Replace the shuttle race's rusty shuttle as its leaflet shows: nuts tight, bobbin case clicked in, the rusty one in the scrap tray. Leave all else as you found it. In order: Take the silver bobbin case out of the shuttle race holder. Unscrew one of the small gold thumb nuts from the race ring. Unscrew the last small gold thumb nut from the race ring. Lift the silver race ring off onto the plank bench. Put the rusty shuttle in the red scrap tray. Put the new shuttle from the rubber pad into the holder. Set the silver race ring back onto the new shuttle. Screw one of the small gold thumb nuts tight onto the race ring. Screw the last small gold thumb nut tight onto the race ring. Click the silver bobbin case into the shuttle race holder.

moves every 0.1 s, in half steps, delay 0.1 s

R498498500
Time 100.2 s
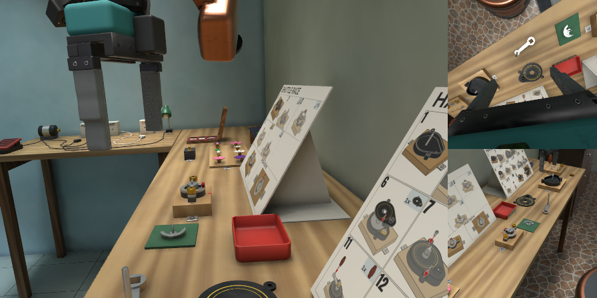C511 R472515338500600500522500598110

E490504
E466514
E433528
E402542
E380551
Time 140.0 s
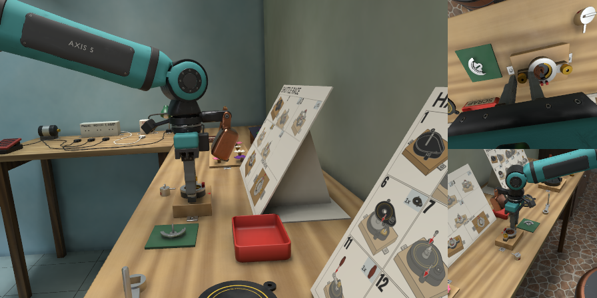C511 R478558418500600500515500599025

R498498498500640498500
R497496499500640500500
R497496499500640500500
R499496499500642500500
R498498499500642500500
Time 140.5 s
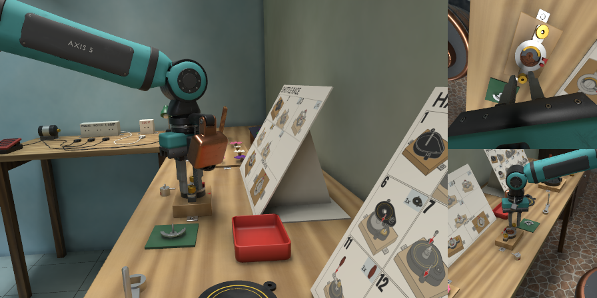C511 R478558418500600500591500541025

R498498499500642500500
R498498500500642500500
R498498500500634500500
R498496498500596500500
R497496499500554500500
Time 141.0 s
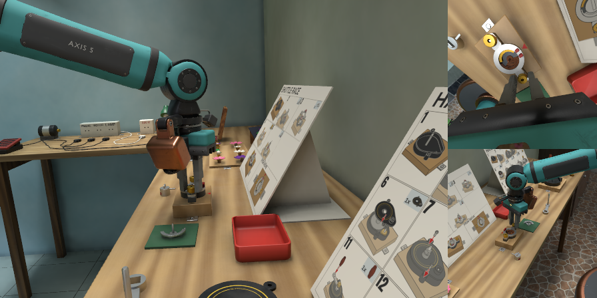C511 R478558418500600500587500451025

hold
R499498498500506500475
hold
hold
hold
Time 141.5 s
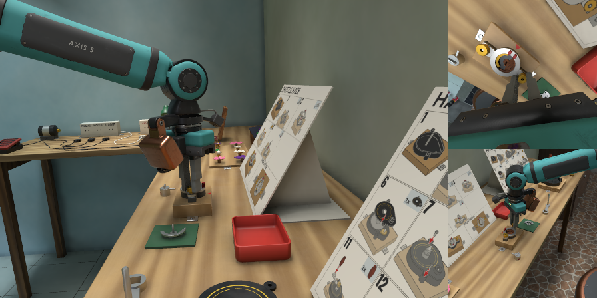C511 R478558418500600500582500443018

R497498500502492499500
R497498500500456500500
R497498499500412500500
R497498499500380500500
R497498499500366500500
R498496498500362500500
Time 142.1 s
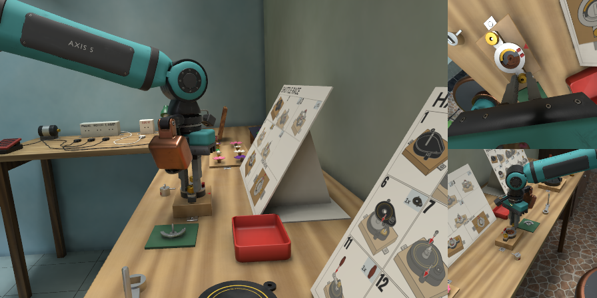C511 R478558418500600500599500487018

R498496498500360500500
R498496500500358500500
R498496499500358500500
R498496499500358500500
R497496500500358500500
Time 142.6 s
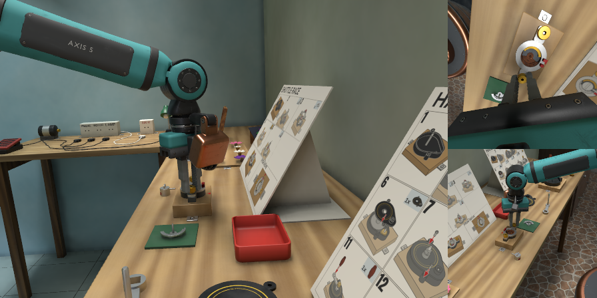C511 R478558418500600500565500576018

R497496499500358500500
R497496499500360500500
R498496498500360500500
R498496498500360500500
R498496500498358500500
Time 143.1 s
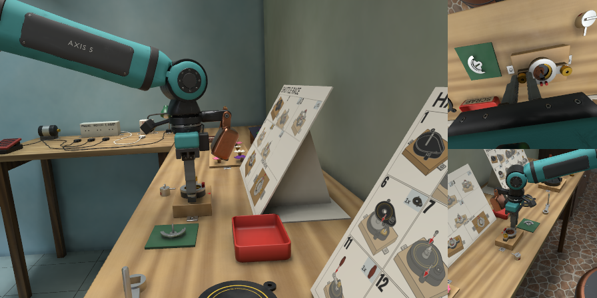C511 R478558418500600500471500596018

R498494499498358499500
R498494499500358500500
R497494500500358500500
R497494499500358500500
R497494499500358500500
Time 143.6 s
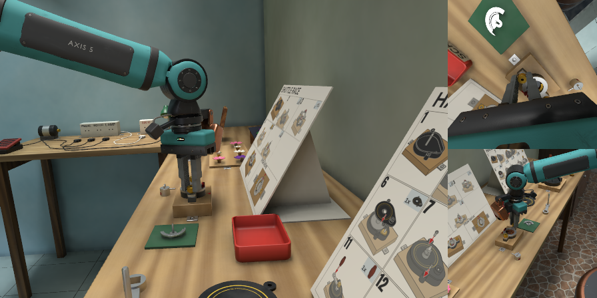C511 R478558418500600500404500527018

R498494498500360500500
R498494498500360500500
R498494500500360500500
R498494499498358499500
R498494499498358499500
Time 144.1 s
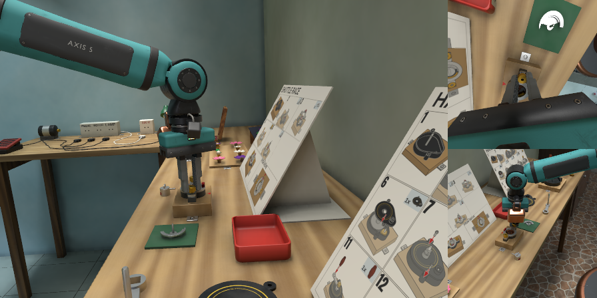C511 R478557418500600500425501434018

R499496499499366501500
R497496499498404501500
R497498499500446500500
R498498498500478500500
hold
